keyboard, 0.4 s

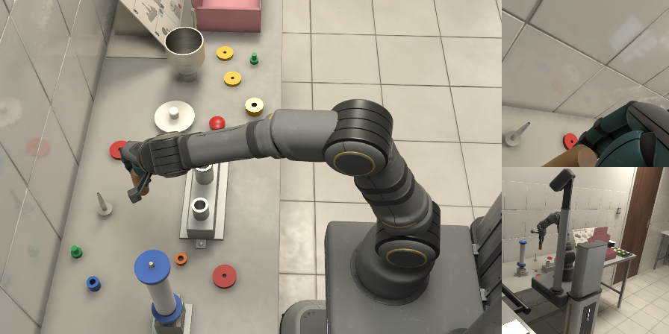R -222 984 621, -6 100 3, -66 -6 75, 23, tips 14 18 105, 18 55 106, 4 53 105. Base. Camera 1214, 0 84 54, 100 0 0

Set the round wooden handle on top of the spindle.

> d3 r35 s10 i4 q12 j10 x15
